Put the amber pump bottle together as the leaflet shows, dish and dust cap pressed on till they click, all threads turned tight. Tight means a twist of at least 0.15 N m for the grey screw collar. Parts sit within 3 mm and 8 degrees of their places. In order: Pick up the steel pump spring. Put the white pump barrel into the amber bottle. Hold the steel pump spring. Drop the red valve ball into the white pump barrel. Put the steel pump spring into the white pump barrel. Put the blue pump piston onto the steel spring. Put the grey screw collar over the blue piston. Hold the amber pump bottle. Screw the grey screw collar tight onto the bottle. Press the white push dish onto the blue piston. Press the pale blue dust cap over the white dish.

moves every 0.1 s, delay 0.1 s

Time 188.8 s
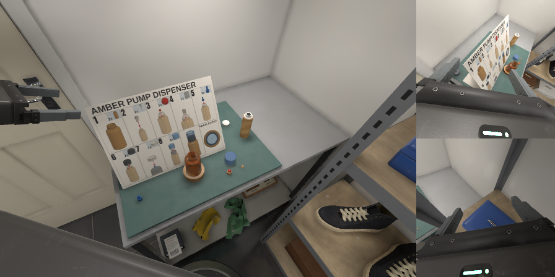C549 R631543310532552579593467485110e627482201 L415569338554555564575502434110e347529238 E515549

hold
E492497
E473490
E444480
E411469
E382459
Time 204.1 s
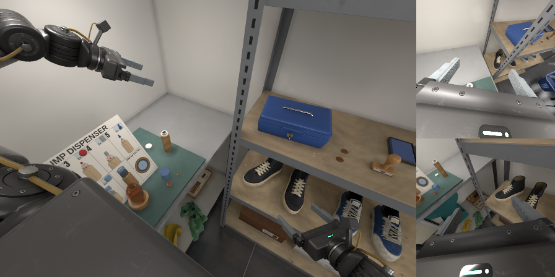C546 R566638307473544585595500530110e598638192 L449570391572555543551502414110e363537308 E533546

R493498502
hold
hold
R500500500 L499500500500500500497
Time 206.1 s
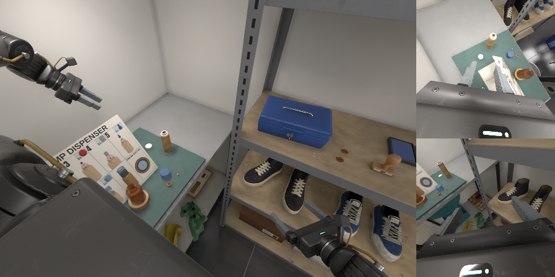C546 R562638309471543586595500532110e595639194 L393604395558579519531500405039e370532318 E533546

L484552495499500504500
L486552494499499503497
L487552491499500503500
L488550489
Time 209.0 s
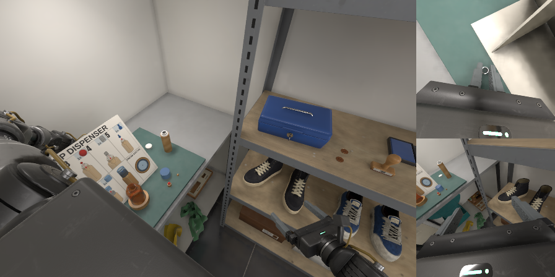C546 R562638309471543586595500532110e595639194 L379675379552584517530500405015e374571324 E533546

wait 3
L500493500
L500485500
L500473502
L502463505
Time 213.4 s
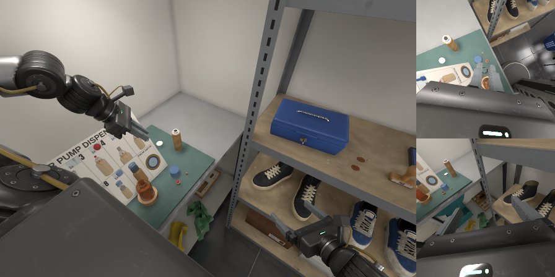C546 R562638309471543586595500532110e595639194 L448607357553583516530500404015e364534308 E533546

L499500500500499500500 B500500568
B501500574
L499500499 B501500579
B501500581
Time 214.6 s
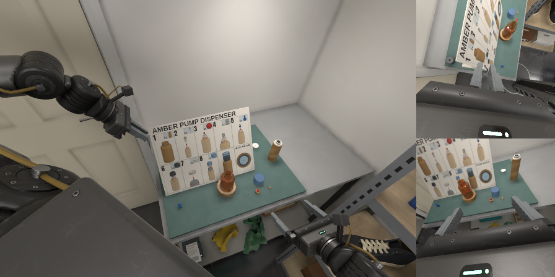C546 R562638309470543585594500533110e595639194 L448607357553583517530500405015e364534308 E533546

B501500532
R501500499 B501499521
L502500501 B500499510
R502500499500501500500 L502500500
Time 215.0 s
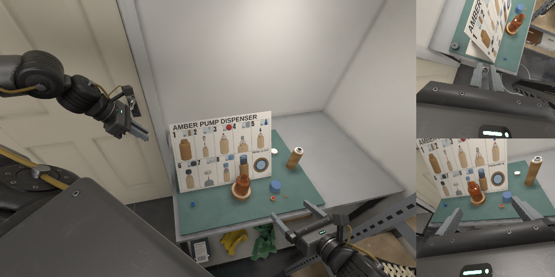C546 R562638309470543585594500533110e596639194 L448607357553583517530500405015e364534308 E533546

hold
L501500500500501500500
hold
L500500500
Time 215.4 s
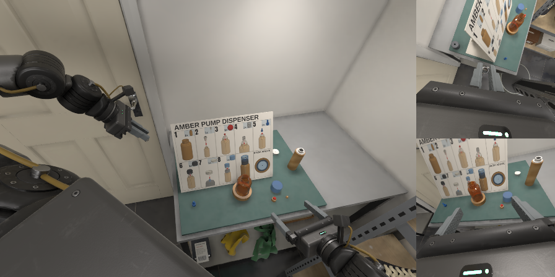C546 R562638309471543586595500532110e595639194 L448607357553583517530500405015e364534308 E533546

hold
hold
R503500505500501500500
R507500511499503500491
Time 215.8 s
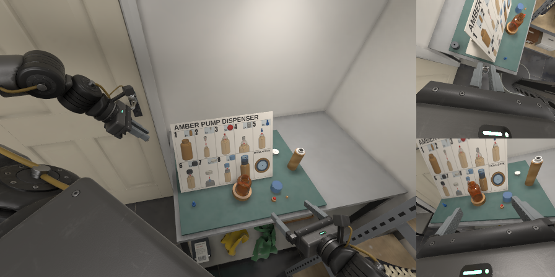C546 R562638309471543586595500532110e595639194 L448607357553583516530500404015e364534308 E533546

R513500522498506500500
R518500532497508500483
R522499541496510500500
R525499544496511500492
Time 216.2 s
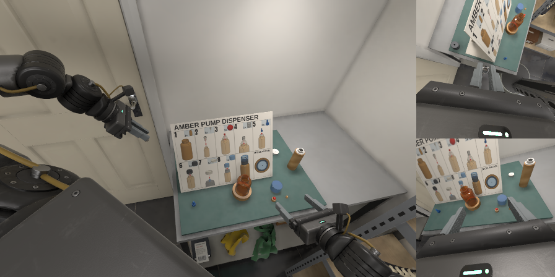C546 R567638317477545587597501525093e595639202 L448607357553583516530500405015e364534308 E533546

R527500546496512500500e493496543
R527500546496512499492e491495542
R527499546496512499500e492492542
R527499544496512500492e496489540
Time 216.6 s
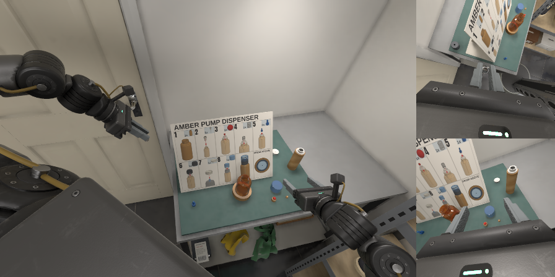C546 R578638336491550586600501509077e593637220 L448607357553584516530500405015e364534308 E533546

R527499544496512500500e498486540
R527500544496512499492e500482540
R526499545496512499500e502478541
R526500544496512500495e502475541
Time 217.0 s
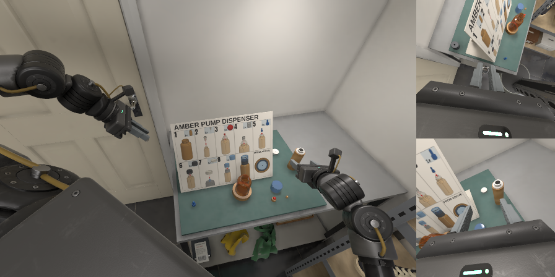C546 R589637356506555583600501492061e592631237 L448607357553583516530500405015e364534308 E533546

R523503539497510500500e501475537
R519507533498508499500e500478530
R512509521499505499500
R506510511
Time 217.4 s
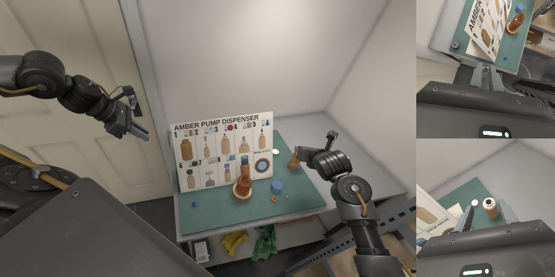C546 R598639372517559579598500479056e592622252 L448608357553583516530500405015e364534308 E533546

hold
R501502500
hold
hold
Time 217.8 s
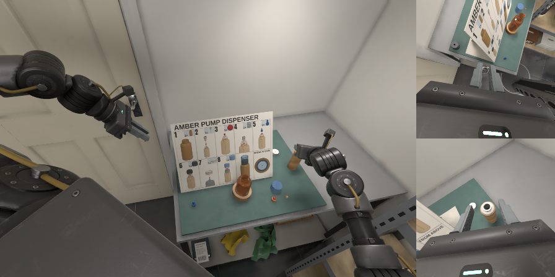C546 R600641375519559578597500477056e592620255 L448607357553583516530500404015e364534308 E533546

R500503504
R501507507
R502510510
R503513509
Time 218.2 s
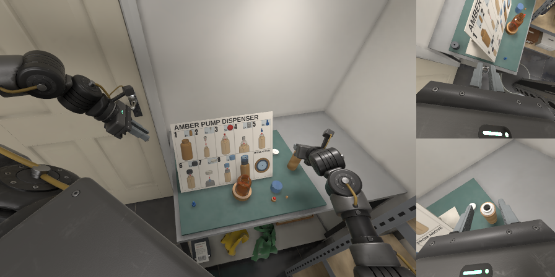C546 R600643377519559579597500477056e591619256 L448607357553583516530500405015e364534308 E533546

R502511506500499501500
R500508502
R500503500500500500500
hold
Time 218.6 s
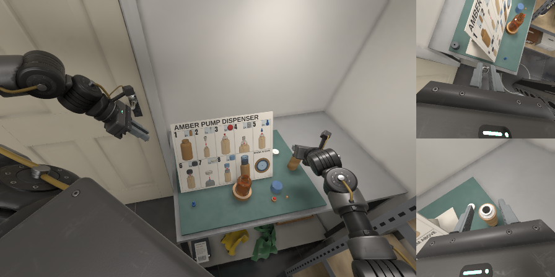C546 R601647379518559579597500478056e591617258 L448608357553583516530500405015e364534308 E533546

hold
R500500500500500500460
R500500500500500500460
R500500500500500500460
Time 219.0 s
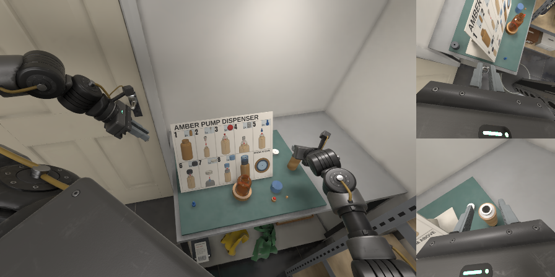C546 R601648379518559578597500477056e591617258 L448607357553583516530500405015e364534308 E533546

R500500499500500500469
hold
hold
R500500500
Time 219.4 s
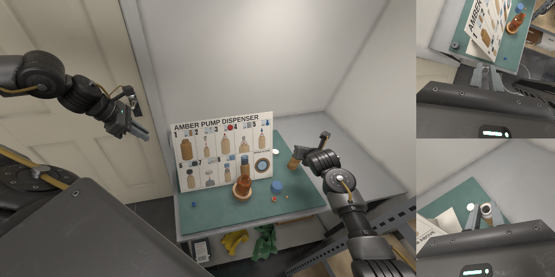C546 R601648379519559578597500477023e591617258 L448607357553583516530500405015e364534308 E533546

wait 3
Re512493501
Re521487502
Re523484502
Re521483503
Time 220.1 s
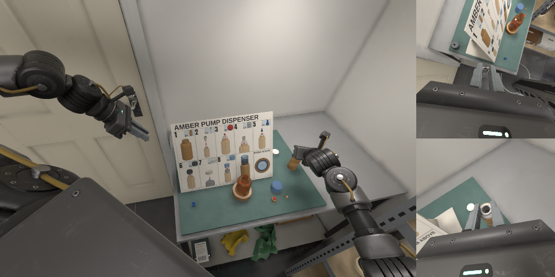C546 R600648380519559579597500477023e595615259 L448607357553583516530500404015e364534308 E533546

Re519482504
R500499500e517482505
R500495500e513486504
R501489499
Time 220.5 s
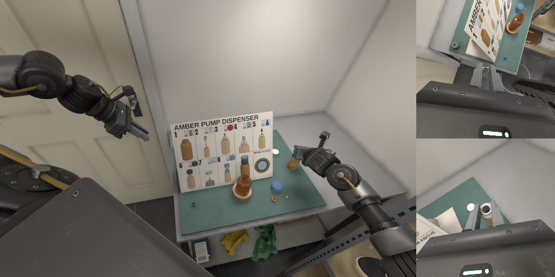C546 R600648380519559579597500477023e603608260 L448607357553583516530500405015e364534308 E533546

R500477499
R500464500
R500454501
R500449501
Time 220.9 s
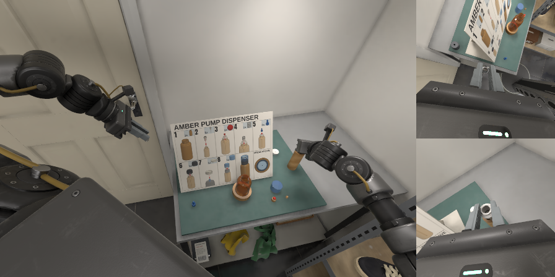C546 R600636379519559579597500477023e606604261 L448607357553583516530500404015e364534308 E533546

R500448500
R498450499499499500500
R488461494499497500500
R476475488500494500500
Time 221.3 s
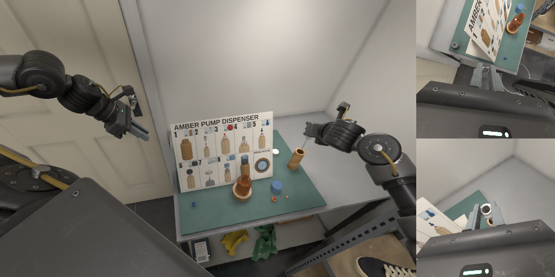C546 R600615379518559579598500478023e609597264 L448607357553583516530500405015e364534308 E533546

R464491482500491500500
R456500479500489500500
R451505476500488501500
R450506475499487501500
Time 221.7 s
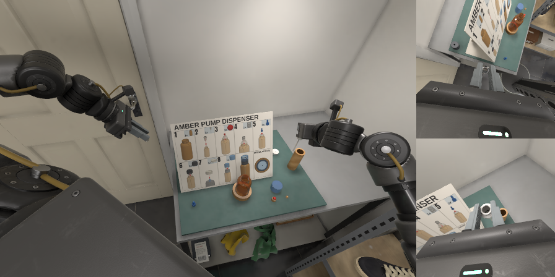C546 R584612371508559580600500491023e608599263 L448607357553583516530500404015e364534308 E533546

R450506475499487500500
R449506476500487500500e486516497
R449507475500487500500e485516497
R449506475499487501500e485513499
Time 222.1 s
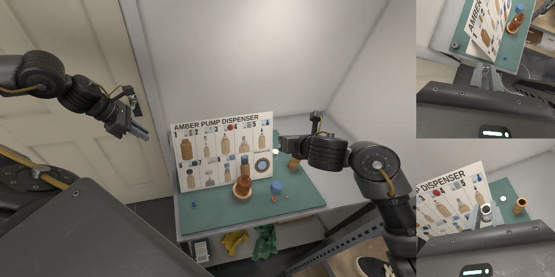C546 R564614361493559581600500509023e604606261 L448607357553583516530500404015e364534308 E533546

R449506475499487501500e485511501
R449506475499488501500e484511501
R458505479500491500500e486508502
R468503484500494500500e488506502
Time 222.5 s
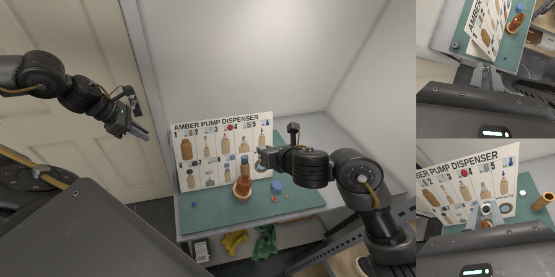C546 R543616350479559578597500525023e597611261 L448607357553583516530500405015e364534308 E533546

R479505489
R485508492
R492519495
R497530498
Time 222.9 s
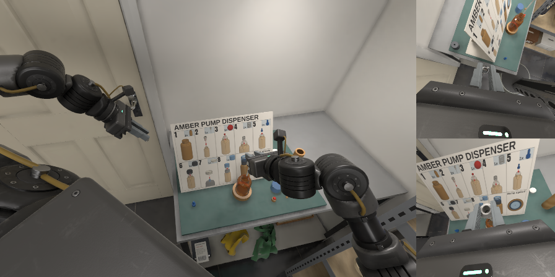C546 R535619346477559577596500529023e593613261 L448607357553583516530500405015e364534308 E533546

R500533500
R500530499
R501522499
R501515499
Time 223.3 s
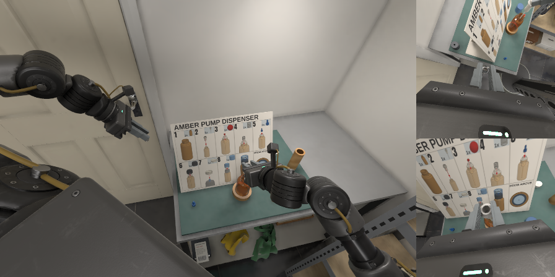C546 R534632346477560577596500529023e594621253 L448607357553583516530500405015e364534308 E533546

R500507500
hold
hold
hold
R501504500
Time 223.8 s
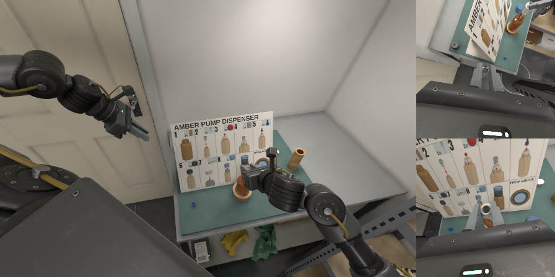C546 R535635346477559577596500529023e595622250 L448607357553583516530500405015e364534308 E533546

R502509500
R502516500
R501521500
R500522499
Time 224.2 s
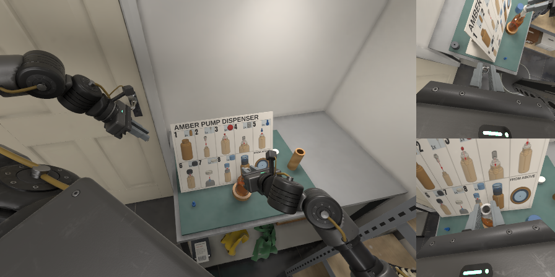C546 R535640346477560577596500529023e596623248 L448607357553583516530500405015e364534308 E533546

R500519500501500500500e499507490
R500514500
R500509499500500500520
R500504499
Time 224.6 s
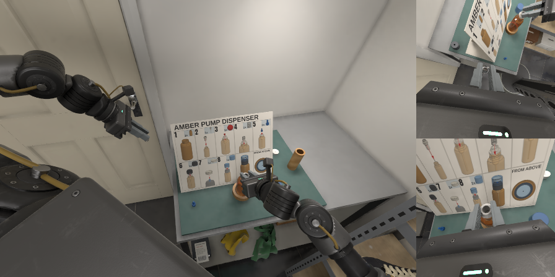C546 R535647346477559577596500529023e596625245 L448607357553583516530500405015e364534308 E533546

R500501500
hold
hold
hold
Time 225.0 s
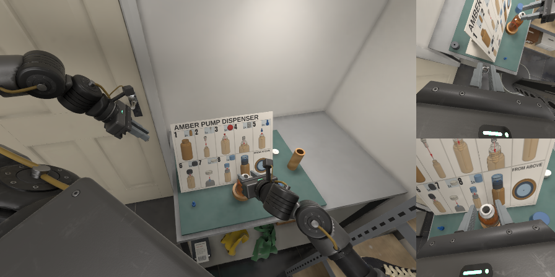C546 R535648346477559577596500529043e596626244 L448607357553583516530500405015e364534308 E533546

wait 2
R510492492500502500500
R521486485500504500497
R535490480499508500500
R544499479498511500500
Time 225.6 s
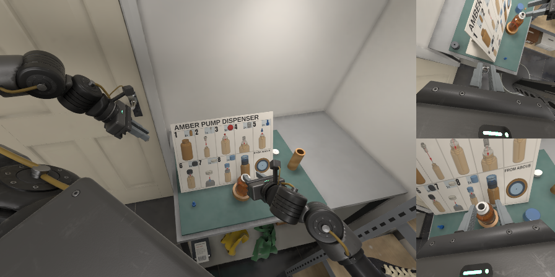C546 R541644342480559578597500525043e599625242 L448608357553583516530500404015e364534308 E533546

R546510480498512500500e517505471
R541520483498512499500
R533531486498513499500
R528538489498512499497
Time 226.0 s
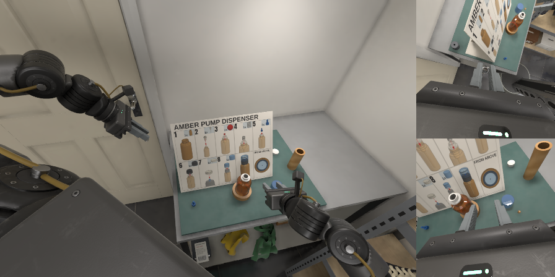C546 R559649334494562578600500508040e606627231 L448607357553583516530500405015e364534308 E533546

R522542493498511500500
R517539497499509500500
R509528502
R504518505
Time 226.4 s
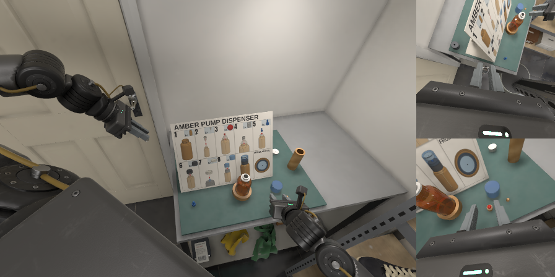C546 R567666332505564577600500493037e607629224 L448607357553583516530500405015e364534308 E533546

R501508505
hold
hold
hold
R500503503500501500500
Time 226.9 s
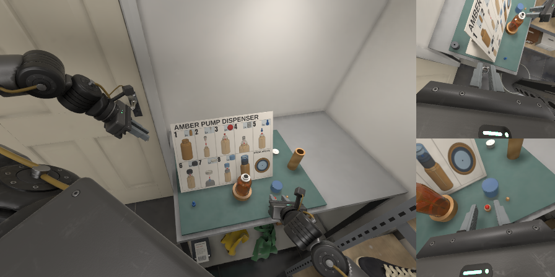C546 R568669334505564577600500493037e606629225 L448607357553583516530500405015e364534308 E533546

R500507507
R500510509
R501511508
R501509504
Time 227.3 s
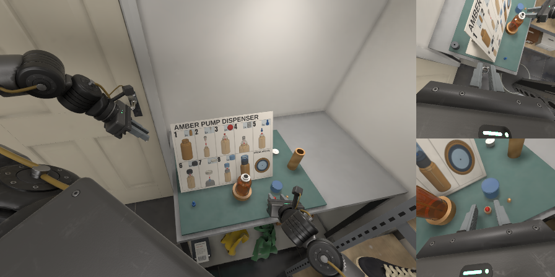C546 R568672336506564577600500492037e604630227 L448607357553583516530500405015e364534308 E533546

R501506501
R500503500
hold
hold
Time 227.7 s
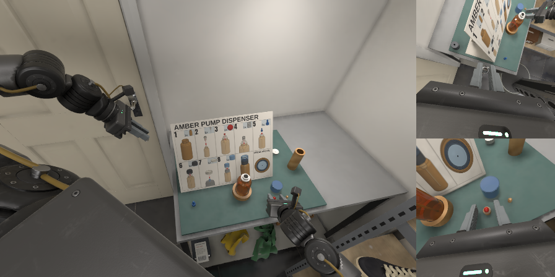C546 R568674337506563577600500492037e603630228 L448607357553583516530500405015e364534308 E533546

R500500499499500500464
hold
hold
hold
hold
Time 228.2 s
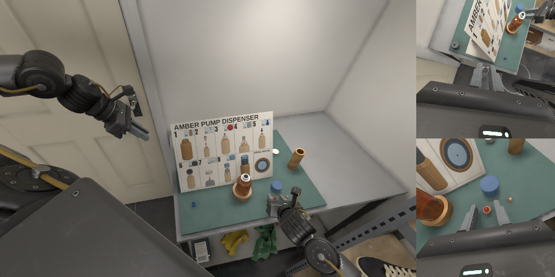C546 R568674337506564576600500492037e603630228 L448607357553583516530500405015e364534308 E533546

hold
hold
hold
hold
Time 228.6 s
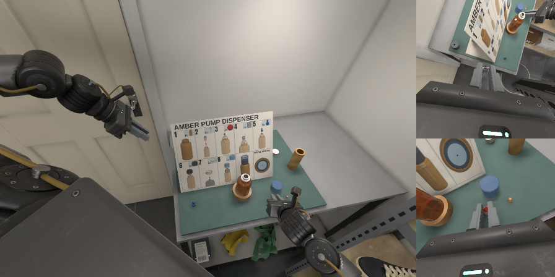C546 R568674337506564576600500492011e603630228 L448607357553583516530500405015e364534308 E533546

hold
R498484501
R496467501500499500500
R491454503500497500500e503495506
R486451504500495500500e497497509
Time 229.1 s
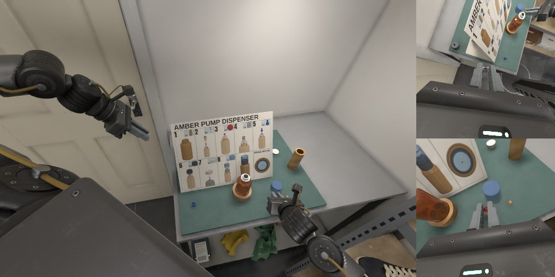C546 R567668337505564577600500493010e604629228 L448607357553583516530500404015e364534308 E533546

R481449505500494500500e490499514
R478452506500493500500e483502519
R473461508500493500500e476503524
R466471509500493500500e471502526
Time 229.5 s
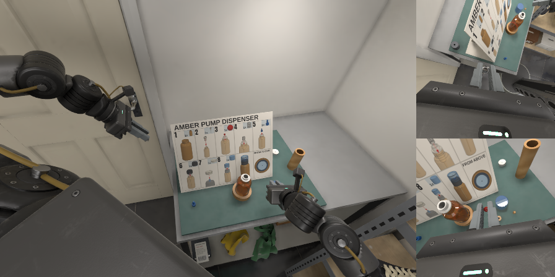C546 R560648339499564577600500501010e601628234 L448608357553583516530500405015e364534308 E533546

R457484512499493500500e472499527
R453493513499494500500e476496526
R459502511500495500500e485495520
R470507508500496500500
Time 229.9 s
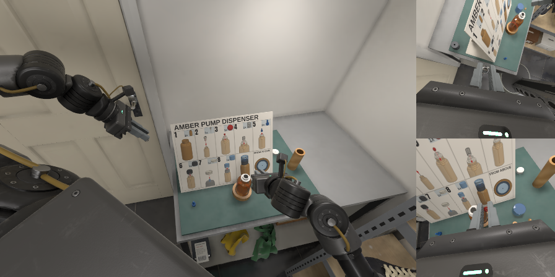C546 R543639344492564576599500511010e590628244 L448607357553583516530500405015e364534308 E533546

R485509504
R495508501
hold
hold
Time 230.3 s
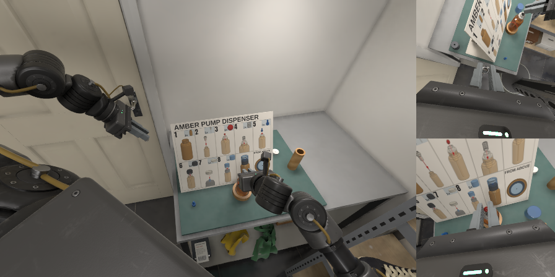C546 R535642346489564576599500514010e589626248 L448607357553583516530500404015e364534308 E533546

R500500500
hold
hold
R501502499
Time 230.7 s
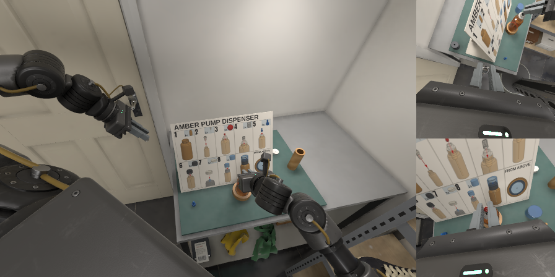C546 R535643346489564576599500514010e589626248 L448607357553583516530500405015e364534308 E533546

R501505499
R500507499501499501500
R500506500501499501518
hold
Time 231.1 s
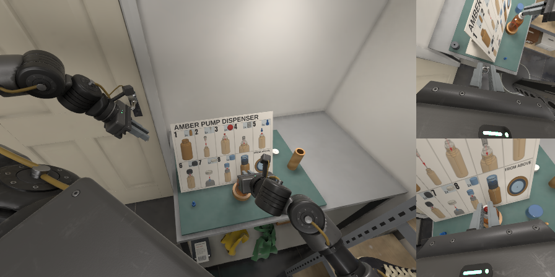C546 R535645346489564576599500515010e590626247 L448607357553583516530500405015e364534308 E533546

R500501500
hold
hold
hold
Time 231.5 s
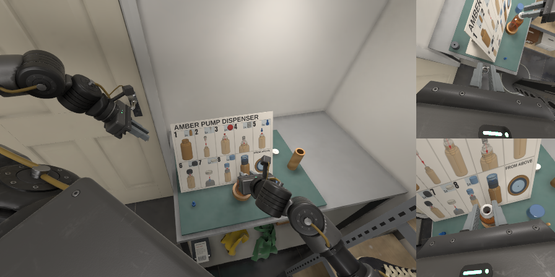C546 R535646346488564576599500515028e591626247 L448607357553583516530500405015e364534308 E533546

hold
R502497489 L503489499
R503496479500500500507 L509482498
R504500476504499501500 L523493495
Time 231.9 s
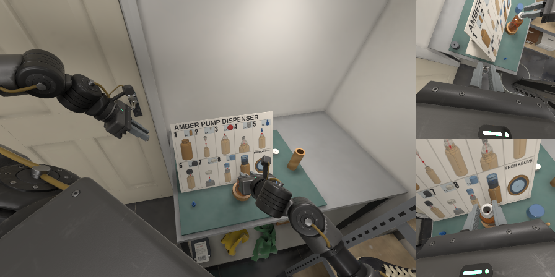C546 R535645344488564576599500515028e592626246 L449606357553583516530500405015e364534308 E533546

R503506479508498502519 L539511492
R504514488512497503500 L547521492500499500500
R503519495515496503512 L549524492
R503521498517496503500 L548524492
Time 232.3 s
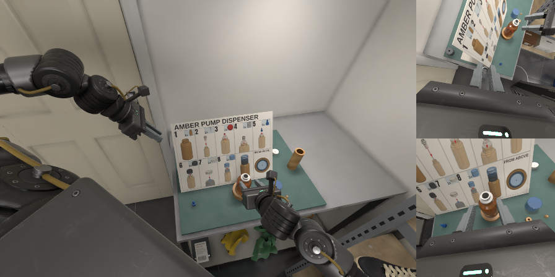C546 R536647336484556582598502518047e601626239 L462608355553583516530500405015e369544321 E533546

R503520497518496503512 L547523491
R503520496518496504500 L547522490e550548541
R503519496517497504509 L547522490500499501500e552535538
R502518496515497503500 L548523491e553524534
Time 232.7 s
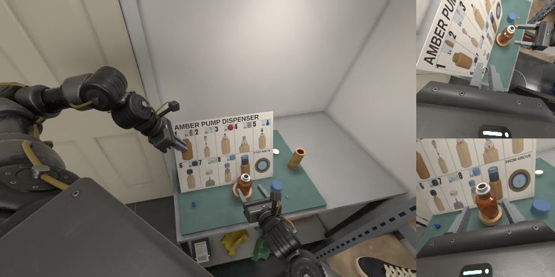C546 R538656335477534591597501524072e603630229 L482618351553583517531500405015e386567339 E533546

R502516497513497503503 L548523491500499500500e553516530
R501511497510497502500 L547523491e553512525
R500507497506498501500 L546523491501499500500e554516521
L547522490e554516517
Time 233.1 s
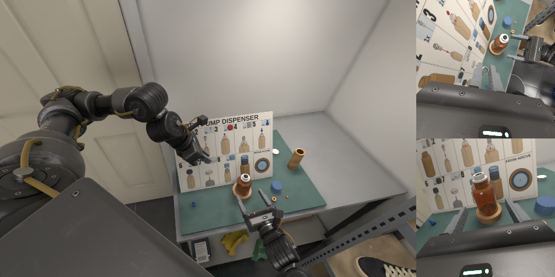C546 R539663334472515595596500528084e599633224 L502628347552584517532499405015e408575351 E533546

R500501500 L546522490500499500500e552514512
L544521492e548515507
L538520493e541517502
L527514494
